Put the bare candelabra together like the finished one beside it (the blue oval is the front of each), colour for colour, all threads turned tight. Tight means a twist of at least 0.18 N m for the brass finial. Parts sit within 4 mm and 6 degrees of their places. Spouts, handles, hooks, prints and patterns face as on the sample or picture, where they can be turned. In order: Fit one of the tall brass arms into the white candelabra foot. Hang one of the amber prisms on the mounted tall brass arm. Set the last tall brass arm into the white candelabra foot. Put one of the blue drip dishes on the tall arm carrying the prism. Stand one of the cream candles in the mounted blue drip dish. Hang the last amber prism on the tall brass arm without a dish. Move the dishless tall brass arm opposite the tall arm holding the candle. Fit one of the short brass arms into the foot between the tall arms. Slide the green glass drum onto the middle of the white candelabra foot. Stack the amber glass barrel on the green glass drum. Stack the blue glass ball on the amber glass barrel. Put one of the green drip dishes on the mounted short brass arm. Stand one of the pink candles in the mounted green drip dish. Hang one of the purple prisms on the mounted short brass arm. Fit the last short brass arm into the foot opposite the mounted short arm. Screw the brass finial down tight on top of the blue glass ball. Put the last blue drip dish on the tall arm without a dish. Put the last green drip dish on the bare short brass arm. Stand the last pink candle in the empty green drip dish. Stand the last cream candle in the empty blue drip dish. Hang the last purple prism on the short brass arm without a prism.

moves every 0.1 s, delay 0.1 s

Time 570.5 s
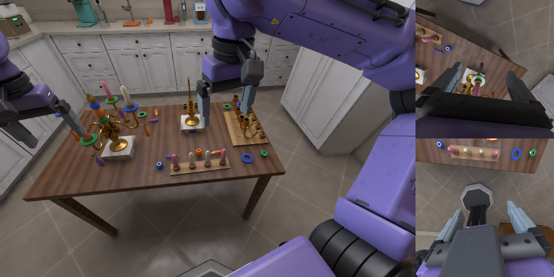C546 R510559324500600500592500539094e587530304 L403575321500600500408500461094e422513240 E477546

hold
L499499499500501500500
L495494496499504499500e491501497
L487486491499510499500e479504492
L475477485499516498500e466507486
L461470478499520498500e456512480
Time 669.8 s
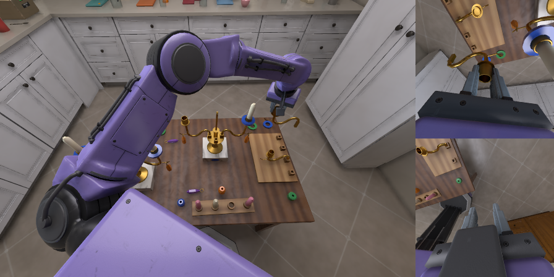C554 R635588294500600500600500491035e628564216 L568612367521595524415505553027e487538316 E529554

L473424517500519500500e465482508
L469427520500521500500e465488510
L462432524500523500500e466493512
L456437528501526501500e469498512
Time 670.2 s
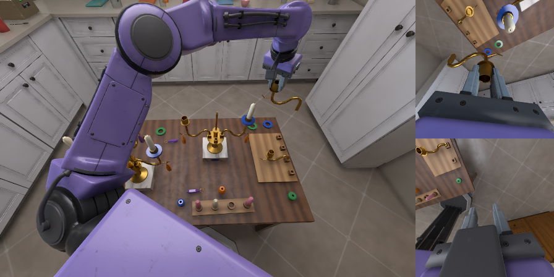C554 R635588294500600500600500491035e628564216 L560587373525595519429504571027e475531318 E529554

L448448532501529501500
L442462535501532501500
L437482538501534501500
L435503539501536501500
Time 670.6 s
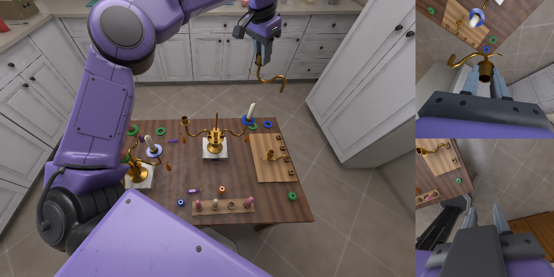C554 R635588294500600500600500491035e628564216 L542570383529595510457503590027e465531323 E529554

L438525536501535501500
L444543531501533501500
L452558524501529501500
L461567517501526500500e472533517
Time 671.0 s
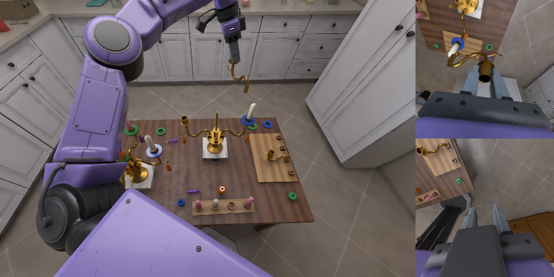C554 R635588294500600500600500491035e629564216 L522579395530595500497502600027e456539329 E529554

L469573510501523500500e474534515
L476575504501521500500
L482574498501517500500
L488570493500514500500
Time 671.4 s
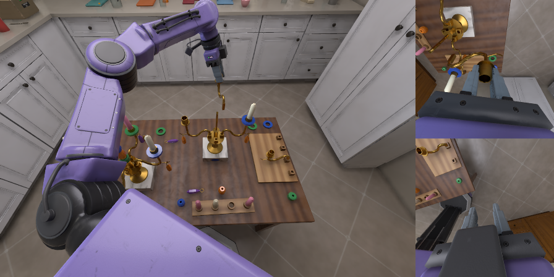C554 R635588294500600500600500491035e629564216 L512604398529596493524500597027e447550334 E529554

L493558491500510500500
L496544491500507500500
L499525493
hold
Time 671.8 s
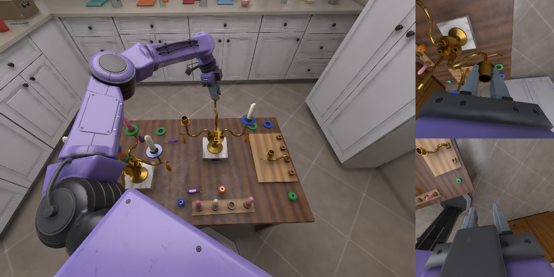C554 R635588294500600500600500491035e628564216 L510623396528596490535500594027e443557336 E529554

hold
hold
hold
L499501499
L499503499500500501500
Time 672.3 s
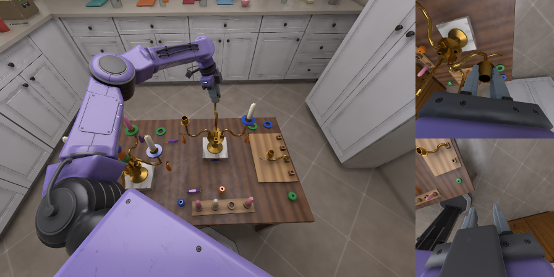C554 R635588294500600500600500491035e628564216 L510625395528596490536500593027e442558336 E529554

L499505498
L499506498
L500506498
L500506499
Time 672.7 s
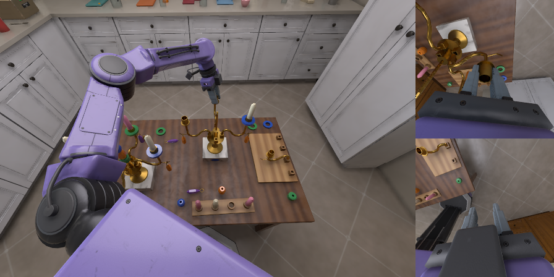C554 R635588294500600500600500491035e628564216 L509627394527596490536500593027e442558336 E529554

L500506499
L500506499
L499506499
L499507500
